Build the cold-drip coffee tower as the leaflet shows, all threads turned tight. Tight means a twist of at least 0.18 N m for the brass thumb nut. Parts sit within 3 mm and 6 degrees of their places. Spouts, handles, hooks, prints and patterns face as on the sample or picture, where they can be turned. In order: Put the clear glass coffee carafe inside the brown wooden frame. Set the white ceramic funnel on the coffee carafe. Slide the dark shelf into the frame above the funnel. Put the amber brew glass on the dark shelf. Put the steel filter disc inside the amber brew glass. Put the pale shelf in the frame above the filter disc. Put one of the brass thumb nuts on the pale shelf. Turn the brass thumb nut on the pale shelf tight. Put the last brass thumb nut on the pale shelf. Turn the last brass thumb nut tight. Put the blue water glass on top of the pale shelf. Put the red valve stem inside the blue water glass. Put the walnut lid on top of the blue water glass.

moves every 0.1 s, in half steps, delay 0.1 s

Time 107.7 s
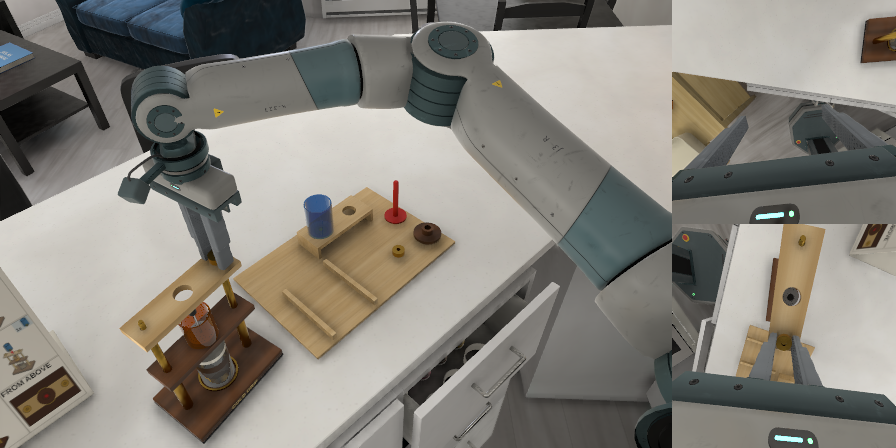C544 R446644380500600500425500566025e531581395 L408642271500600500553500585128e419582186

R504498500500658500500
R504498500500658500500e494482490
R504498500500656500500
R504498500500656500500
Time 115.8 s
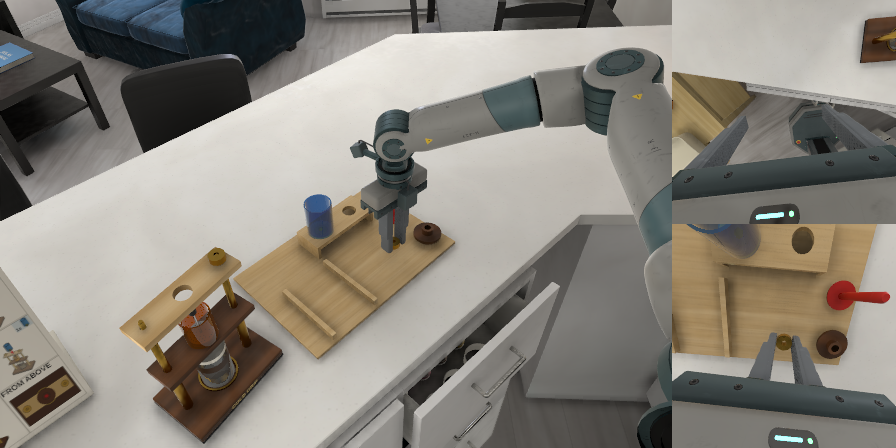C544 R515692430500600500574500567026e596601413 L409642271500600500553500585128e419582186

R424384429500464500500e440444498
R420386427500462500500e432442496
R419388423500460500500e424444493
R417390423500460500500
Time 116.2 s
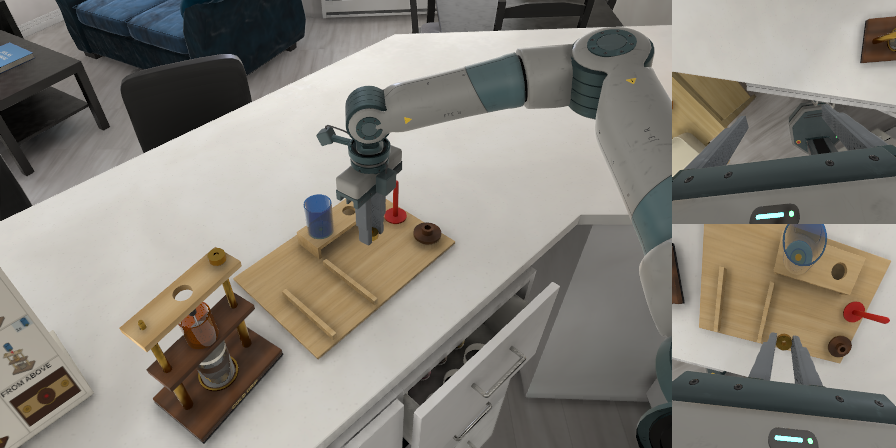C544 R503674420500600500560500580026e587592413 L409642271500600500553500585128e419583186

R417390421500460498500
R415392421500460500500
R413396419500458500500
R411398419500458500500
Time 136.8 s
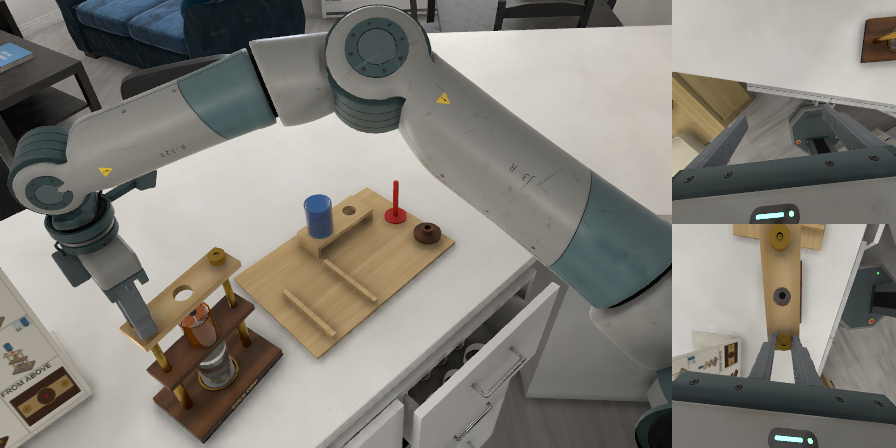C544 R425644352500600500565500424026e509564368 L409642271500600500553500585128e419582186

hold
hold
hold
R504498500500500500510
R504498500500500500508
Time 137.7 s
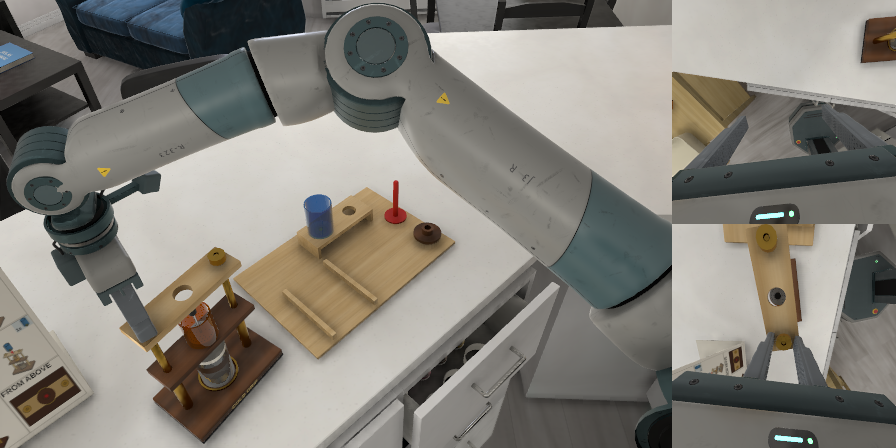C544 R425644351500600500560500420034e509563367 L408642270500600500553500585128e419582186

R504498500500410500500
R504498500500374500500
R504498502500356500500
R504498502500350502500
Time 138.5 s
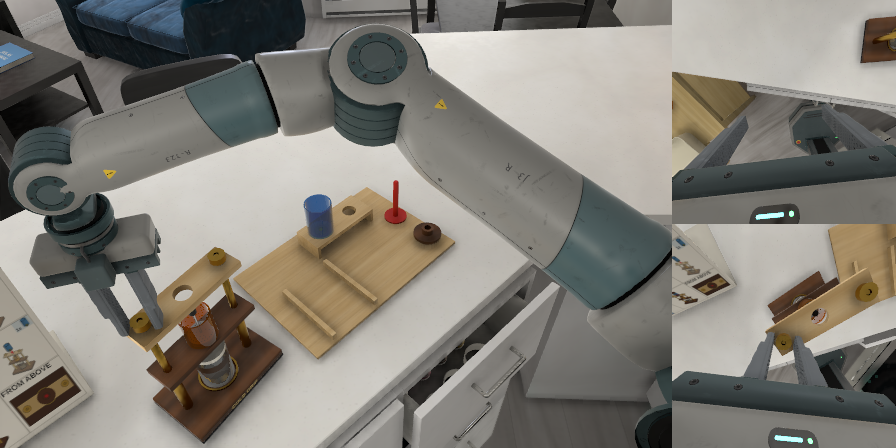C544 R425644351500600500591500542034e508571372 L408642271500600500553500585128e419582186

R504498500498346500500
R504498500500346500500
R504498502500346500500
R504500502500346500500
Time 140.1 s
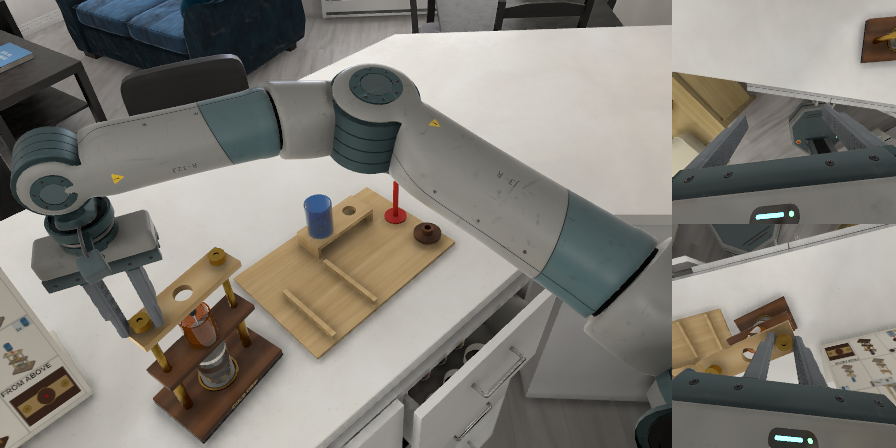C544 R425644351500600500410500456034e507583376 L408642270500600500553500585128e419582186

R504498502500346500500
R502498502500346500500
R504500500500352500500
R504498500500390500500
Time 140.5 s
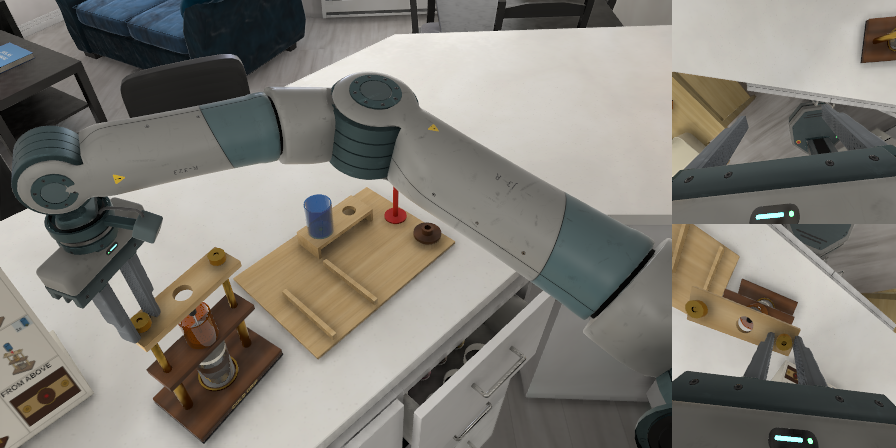C544 R425644352500600500481500402034e507586377 L408642270500600500553500585128e419582186

hold
R504498500500472500500
R504498500500490500482
hold
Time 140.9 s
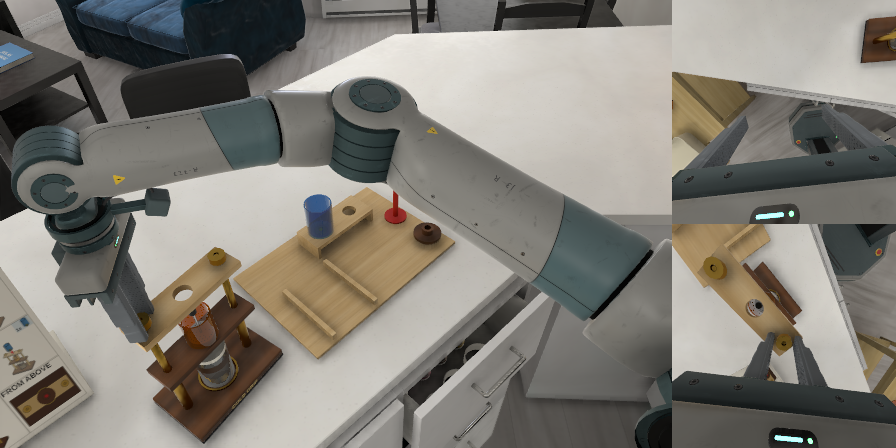C544 R425644352500600500509500400026e507587377 L408642270500600500553500585128e419582186

hold
hold
R504498500500508500500
R504498500500544500500
R504498500500586500500e494490492
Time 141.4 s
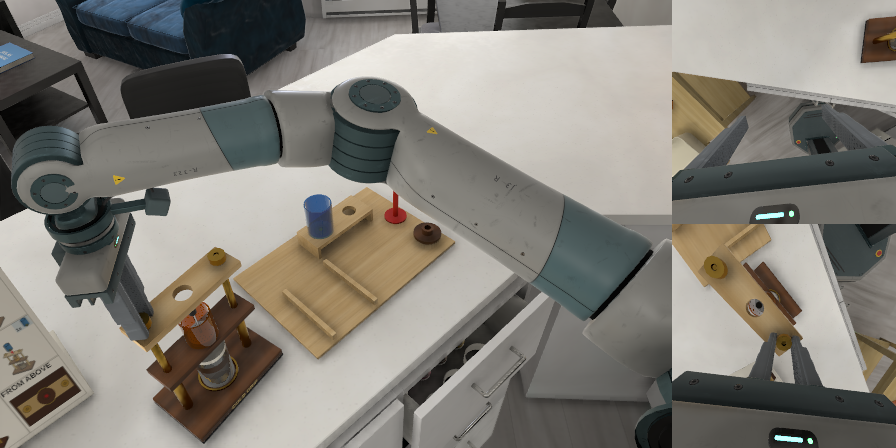C544 R425644352500600500504500400025e507587377 L408642271500600500553500585128e419582186

R504498500500622500500
R504498500500638500500
R504498500500646500500
R504498500500648500500
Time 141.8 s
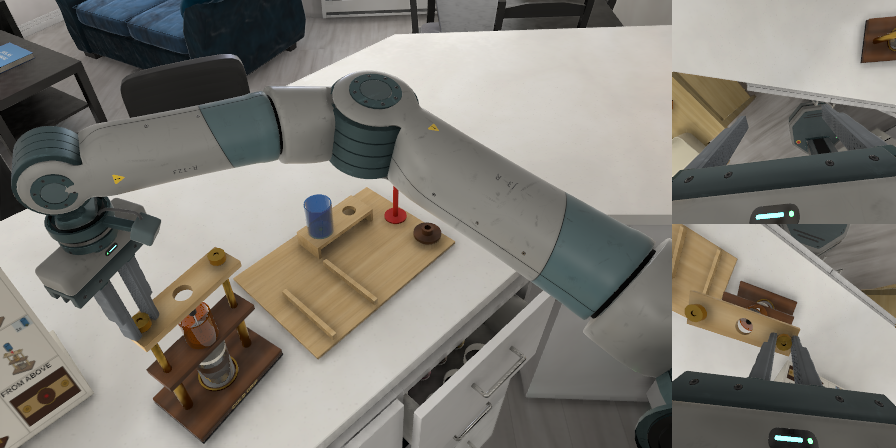C544 R425644351500600500449500414025e507585377 L408642270500600500553500585128e419582186

R504498500500648500500
R504498500500648500500
R504498500500648500500e498486492
R504498500500648500500
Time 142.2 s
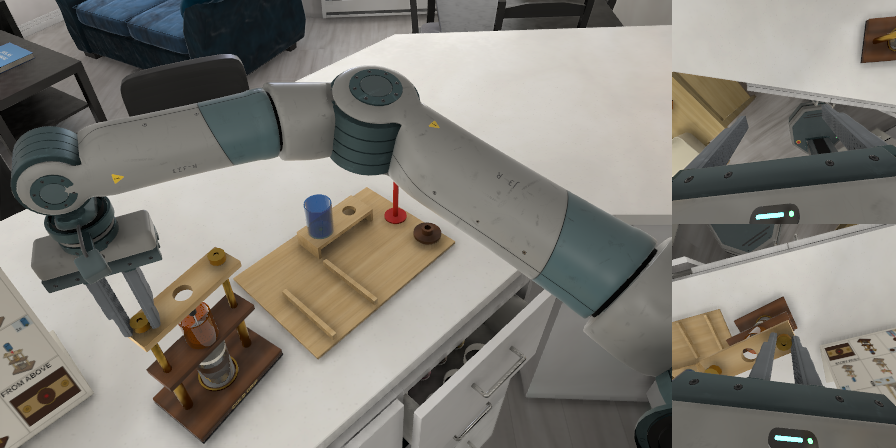C544 R425644351500600500403500475025e507583376 L408642270500600500553500585128e419582186

R504498500500648500500
R504498500500648500500
R504500500500650500500
R504500500500650500500
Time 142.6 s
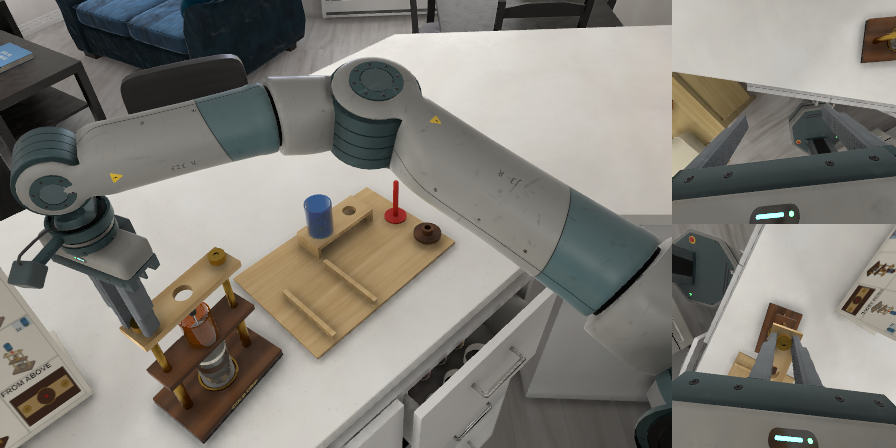C544 R425644351500600500414500551025e508581376 L408642271500600500553500585128e419582186

R504500500500650500500e496482488
R504500500500648500500
R506500500500648500500
R506500500500648500500
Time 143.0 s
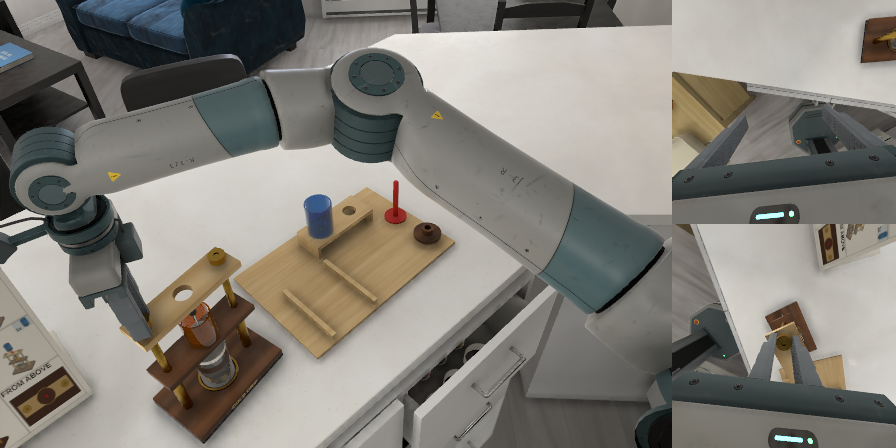C544 R425644351500600500476500597025e508578375 L409642270500600500553500585128e419582186

R506500500500648500500
R506500500500648500500
R504500500500648500500
R504500500500648500500e497480484
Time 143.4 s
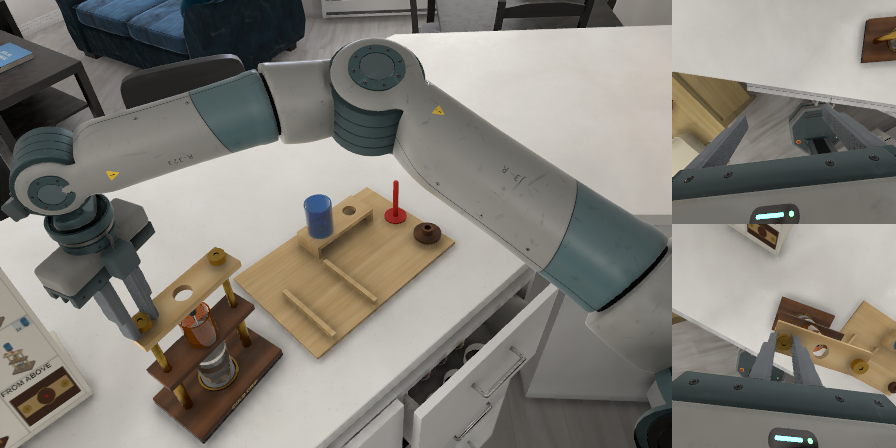C544 R425644352500600500552500586025e508574374 L408642270500600500553500585128e419582186

R504500500500648500500
R504500500500648500500
R504500500500648500500
R504500500500644500500
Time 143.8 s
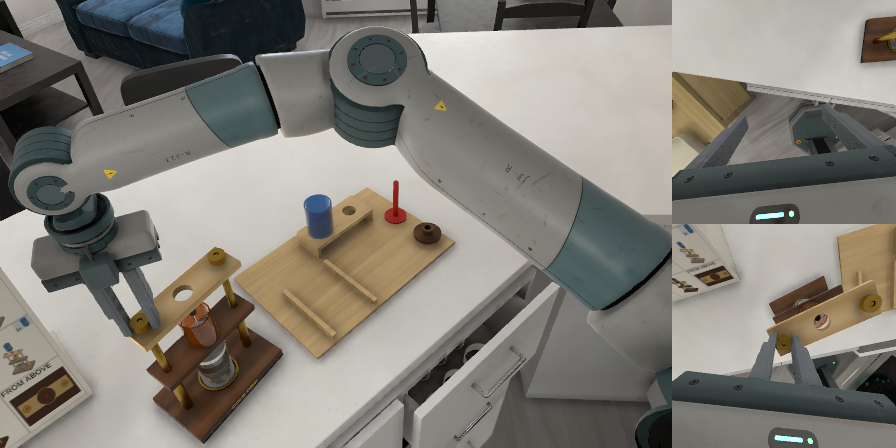C544 R425644352500600500599500514025e508570371 L409642270500600500553500585128e419582186

R504500500500624500500
R504500500500602500500
R504500500500582500500
R504500500500570500500
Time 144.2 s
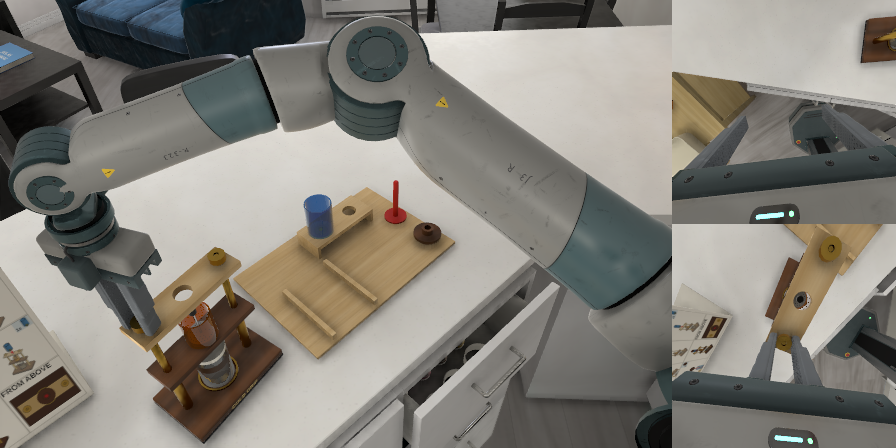C544 R425644352500600500590500456026e509567370 L409642270500600500553500585128e419582186

R504500500500550500500
hold
hold
hold
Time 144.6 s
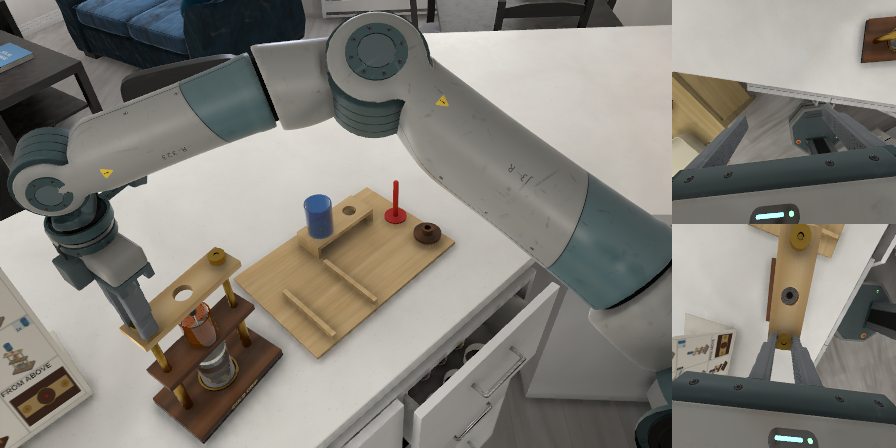C544 R425644351500600500580500440025e509566369 L408642270500600500553500585128e419582186

hold
hold
R506500502500504500515
hold
hold
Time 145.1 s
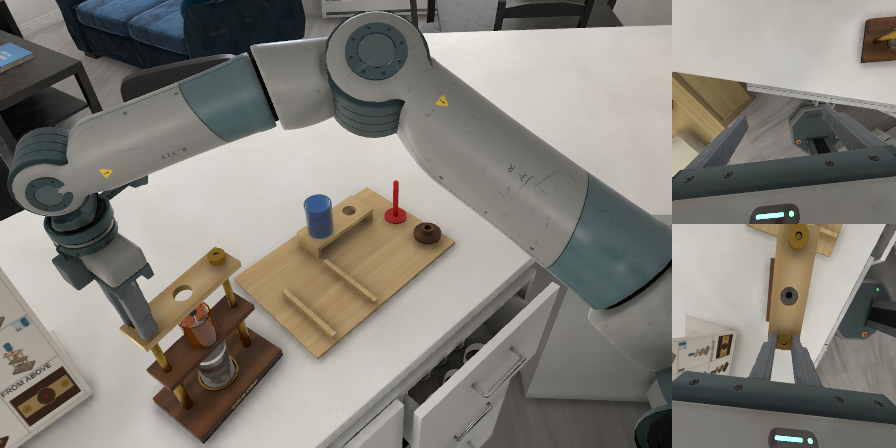C544 R425645351500600500579500439040e509566369 L408642270500600500553500585128e419582186

R502496500
R502486500
R504466502
R512440514500494500500
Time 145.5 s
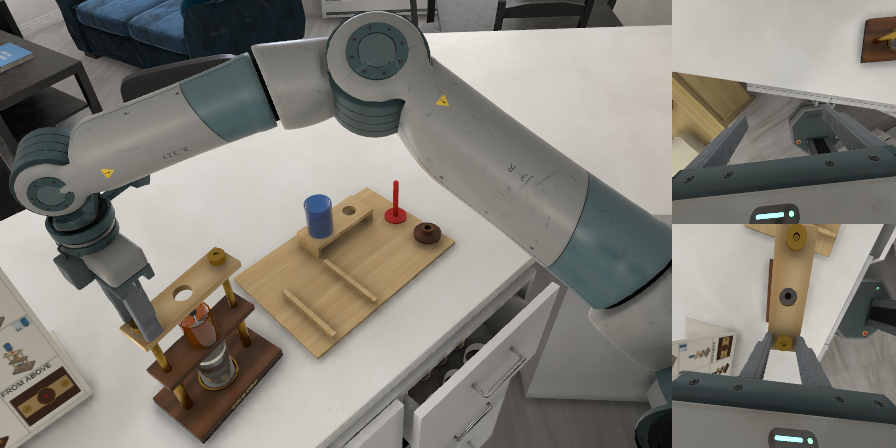C544 R425644352500600500578500438040e509565369 L408642271500600500553500585128e419582186

R525414535502486498500
R542412563504476498500
R559432594506464496500
R572468615508456496500e558490554
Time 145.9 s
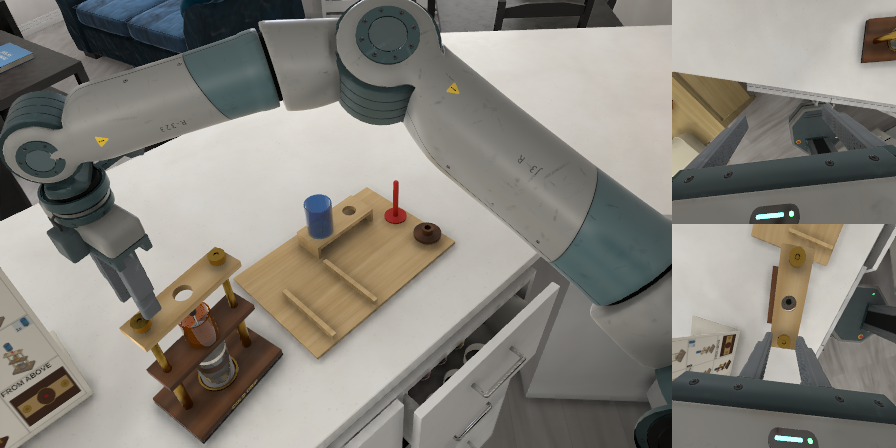C544 R427634355501600501582500442040e512561370 L408642270500600500553500585128e419582186

R578500629508450496500e564504566
R579526633510450496538
R580540631510448496500
R578550629510450496500
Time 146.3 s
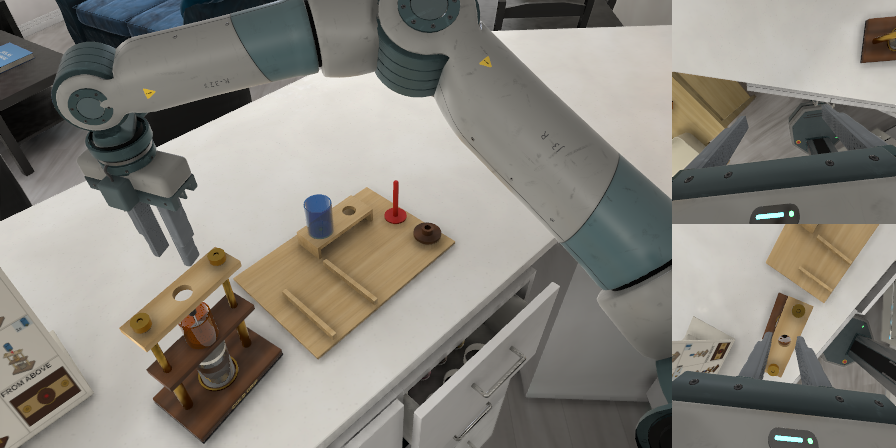C544 R438631374501600505593501464055e523560379 L409642271500600500553500585128e419582186

R578554629510450496500
R576558627510450498500
R576560627512450498500
R574562625512450500500
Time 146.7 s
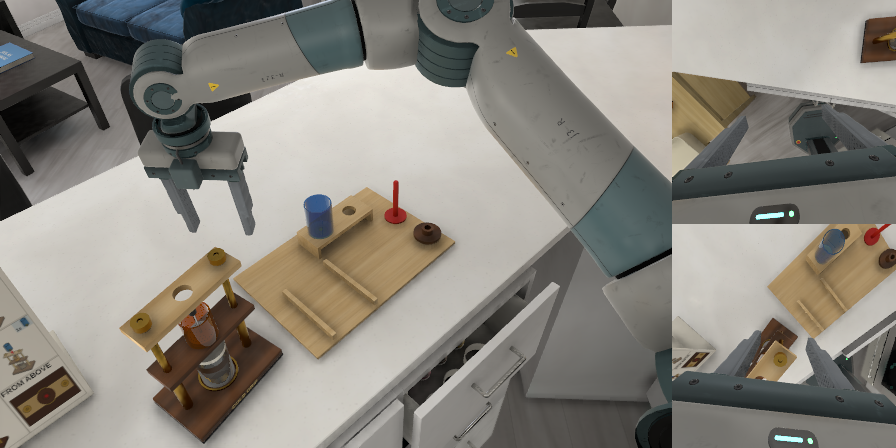C544 R451641396501599511600500494078e538566393 L409642271500600500553500585128e419582186

R572564625510452500500e576540553
R572564623510452500500e576546551
R572566623510452502500e576550549
R570568620510452502500e579552545
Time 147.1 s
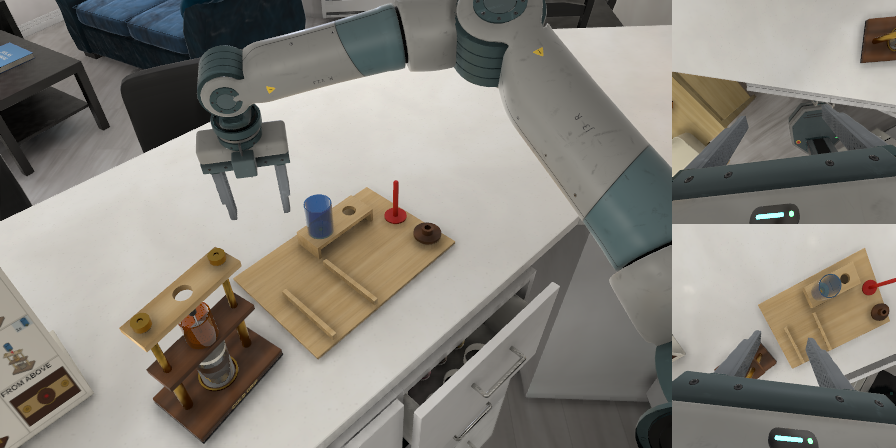C544 R460649413497599516599500517078e547571400 L409642271500600500553500585128e419582186

R570568620510452504500
R568568616510454504500
R564570610510456504500
R555564596508462504500
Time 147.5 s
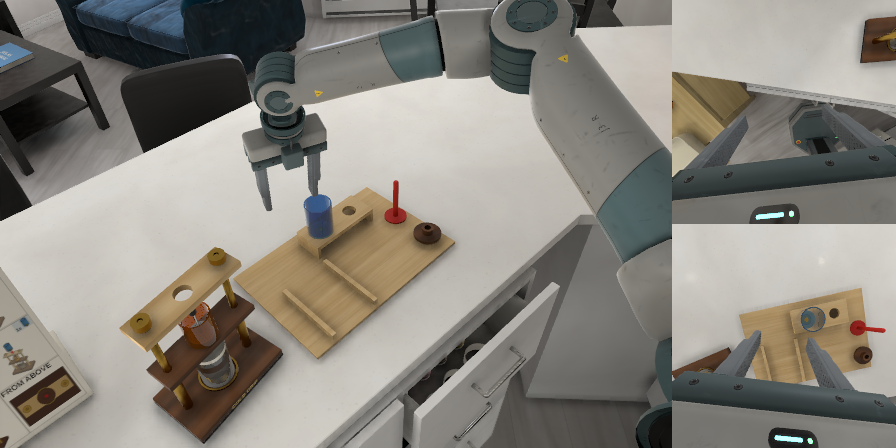C544 R472662434490598519590500544078e564581408 L409642271500600500553500585128e419582186

R543556576506468502500
R530540551504478502500
R519528529
R510514514502494502500
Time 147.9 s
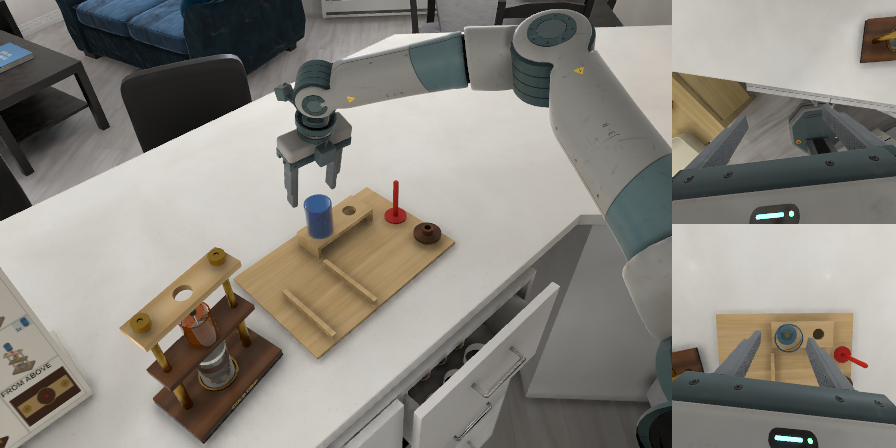C544 R478670445486597520582500557078e569587411 L409642271500600500553500585128e419582186

hold
hold
hold
hold
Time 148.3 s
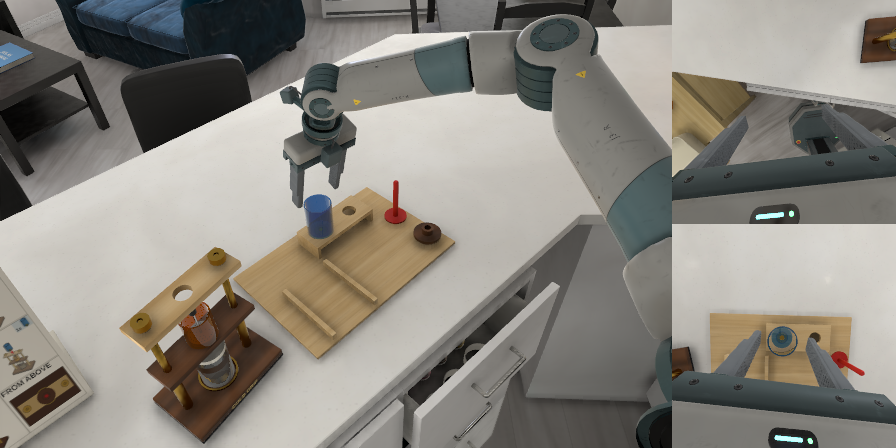C544 R479672448484597520580500560078e570588411 L409642271500600500553500585128e419582186

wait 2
R500496494
hold
R500496494
R500498496
hold
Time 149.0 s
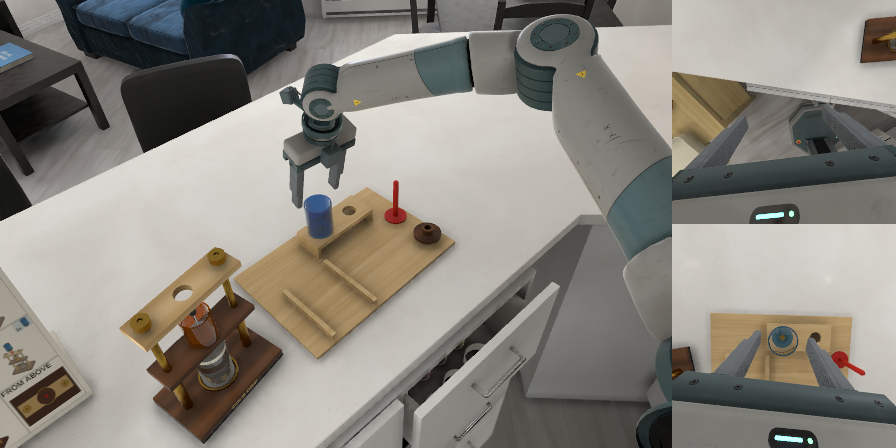C544 R479672447484597520580500560078e570588411 L409642271500600500553500585128e419582186

hold
R500516498
R502534498
R502554498
R502562498502500500500
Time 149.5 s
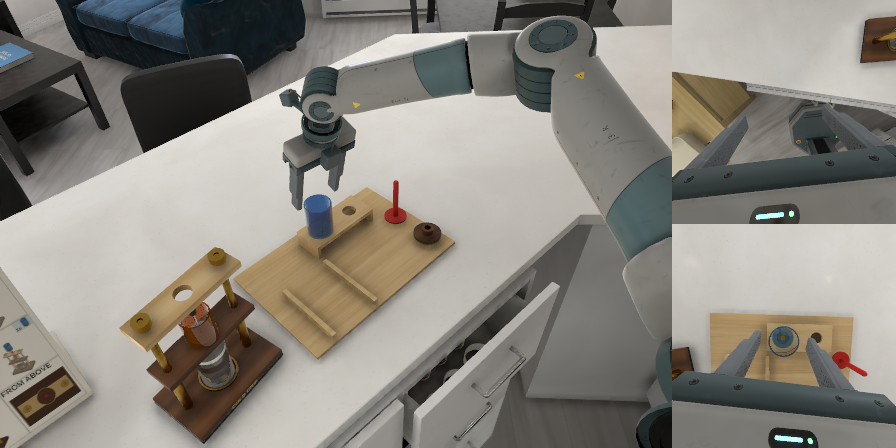C544 R479674447485597520580500560078e570589411 L409642271500600500553500585128e419582186

R502558498
R500544498e482516499
R502528496
hold
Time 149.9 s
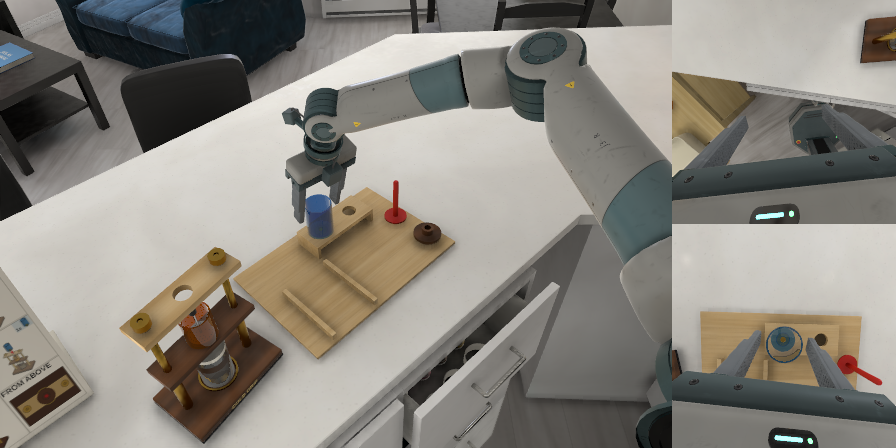C544 R479683447485597521580500560078e569593412 L409642271500600500553500585128e419582186

R502504498
R502500498
hold
R502498498500500500475
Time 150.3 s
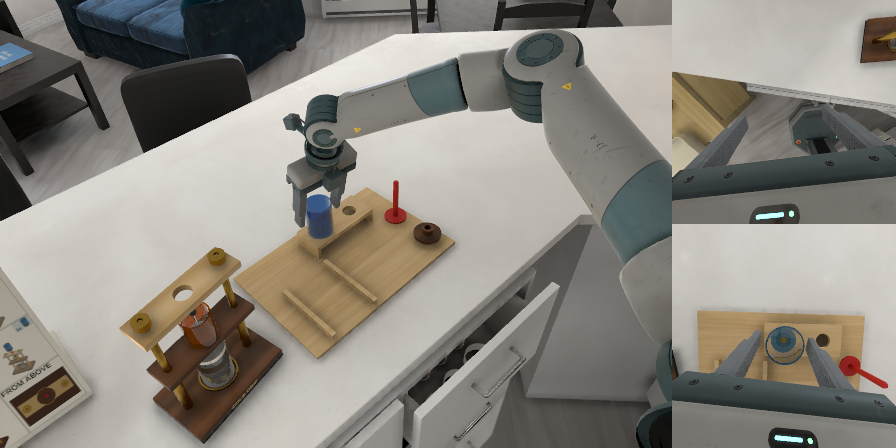C544 R479685447485597521580500560078e568593412 L409642271500600500553500585128e419582186

hold
hold
hold
R500494498
R502480498500500500495
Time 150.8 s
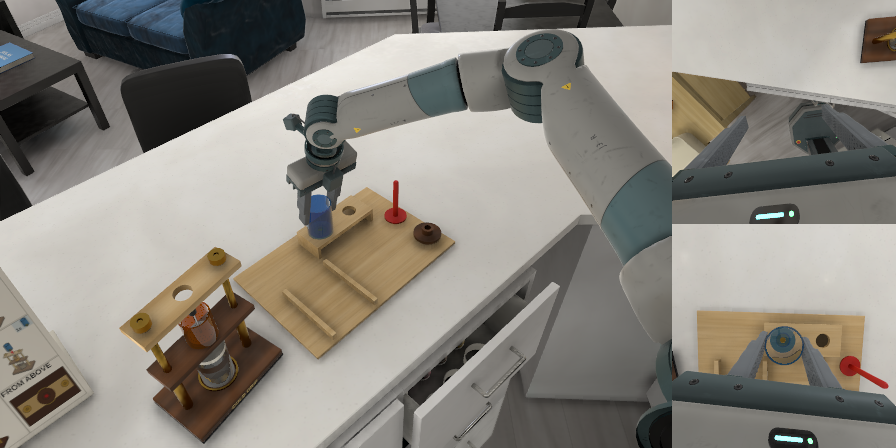C544 R479685447485597521580500560057e568593412 L409642271500600500553500585128e419582186

R500460498
R500436496
R498416490500498500500
R493392478500496500500
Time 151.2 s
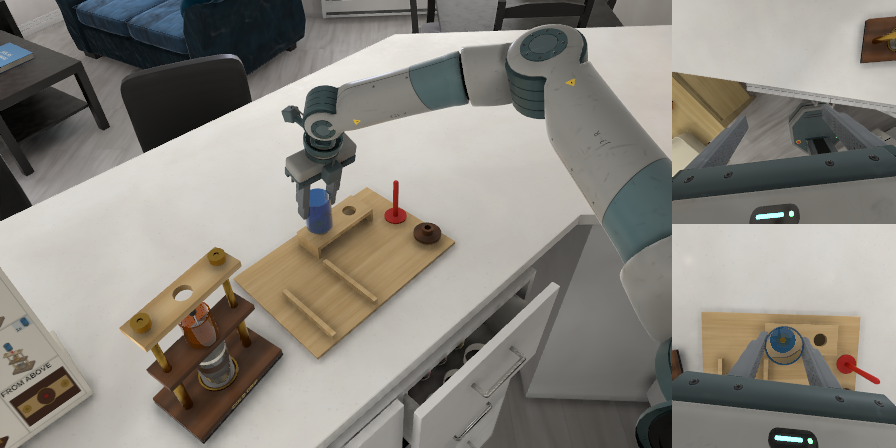C544 R479680447485597521580500560057e569591411 L409642271500600500553500585128e419582186

R483374463500492500500
R474366445500488500500e487436484
R464366429500486500500e479436481
R457370416500482500500e471434477
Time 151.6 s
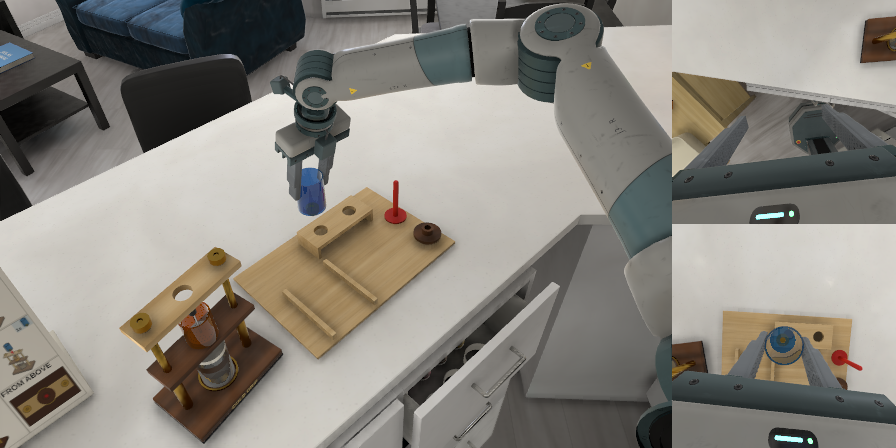C544 R475659441483597520577500564057e570581409 L409642271500600500553500585128e419582186

R451376406500480500500
R447382400500478500500
R448388396500478500500
R444394392500476500500
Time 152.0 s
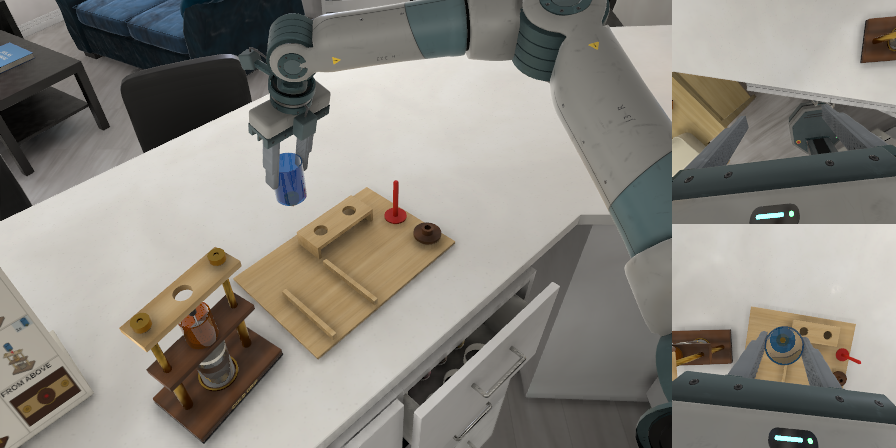C544 R468643428481597519571500571057e567574407 L409642271500600500553500585128e419582186

R444398388500476500500
R440404384500476500500
R438412380500476500500e433448458
R436422374500476500500e430452454
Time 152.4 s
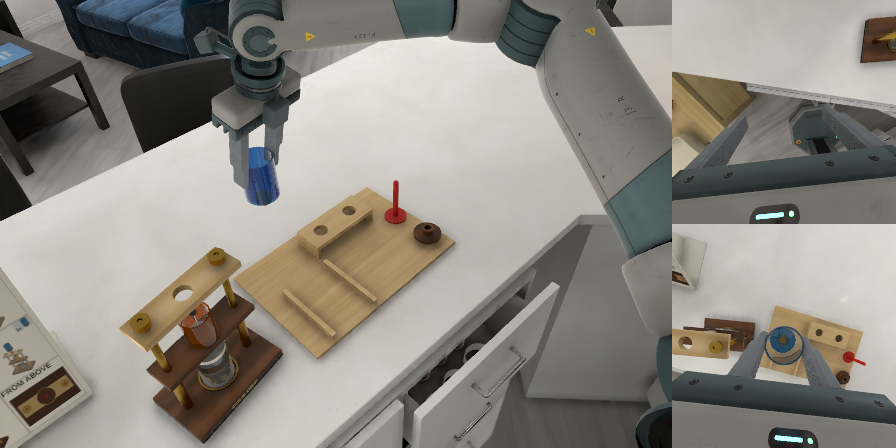C544 R458626409479597516560500580057e557564401 L409642271500600500553500585128e419582186

R432434370500478500500e426458451
R431452366498478500500e420466449
R429472363498480500500
R431498364500484500500
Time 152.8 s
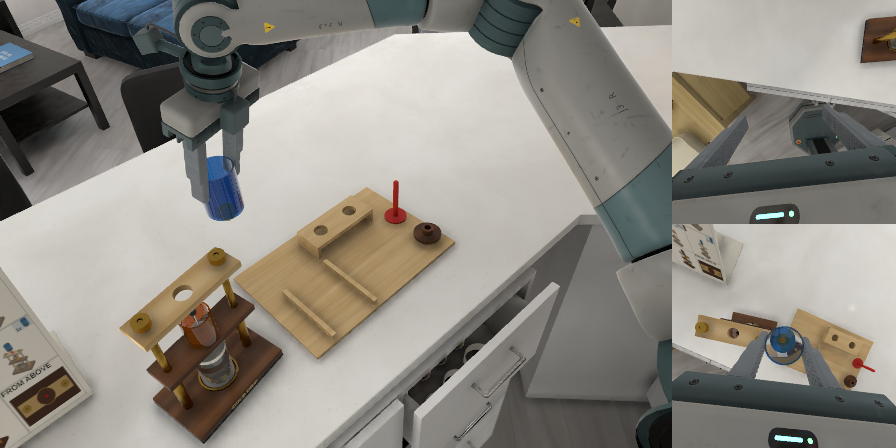C544 R447618389478597513550500587057e546557393 L409642271500600500553500585128e419582186

R434520370500488500500
R446536390500492500500
R459540415
R474534443
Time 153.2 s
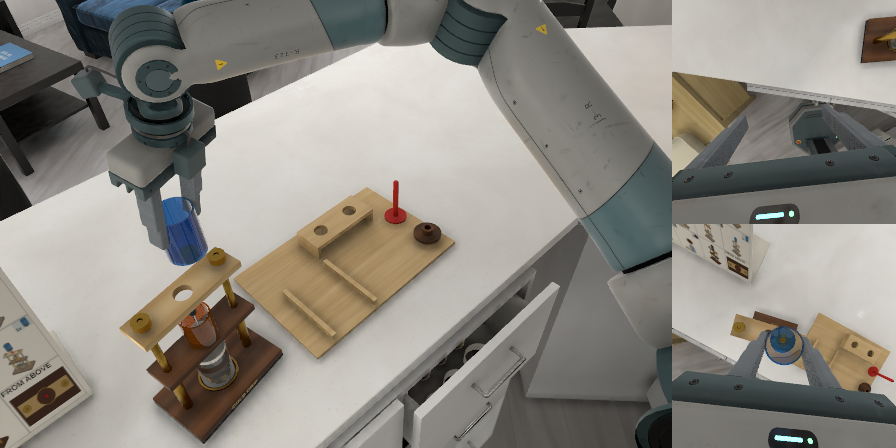C544 R437622371478597512545499589057e535557386 L408642270500600500553500585128e419582186

R485526463498498502500
R493514480
hold
hold
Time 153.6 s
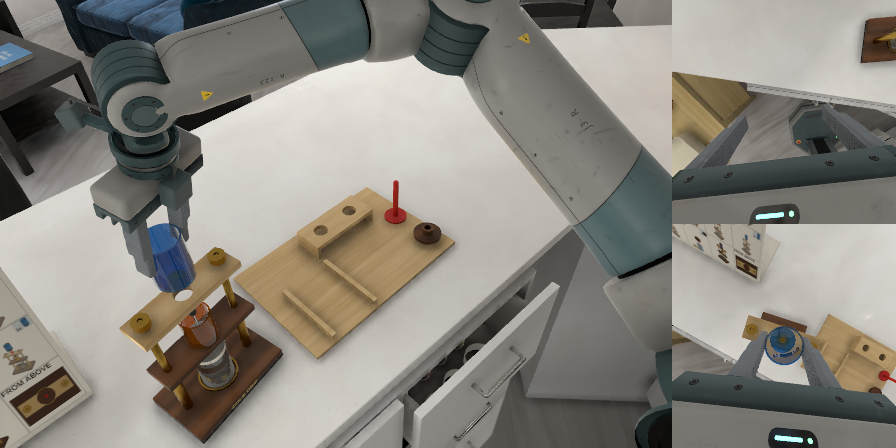C544 R435625366477597511545500590057e532558385 L409642271500600500553500585128e419582186

hold
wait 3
R506498502
R506498504
hold
